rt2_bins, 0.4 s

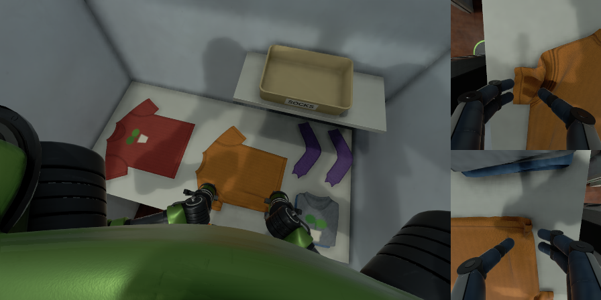R 224 -150 59, 1 0 -100, -100 8 -1, 36, tips 0 -27 146, 12 27 147, -12 26 147. L 206 102 52, 0 0 -100, 100 -8 0, 36, tips 0 27 146, 12 -26 147, -12 -26 146. Base. Camera 88 11 891, 39 7 -92, 19 -98 0

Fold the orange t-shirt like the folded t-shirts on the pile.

0 126 127 113 128 128 128 182 128 128 128 128 128 128 128 128 128 130 124 115 128 128 128 180 128 128 128 128 128 128 128 128 128 128 128 128
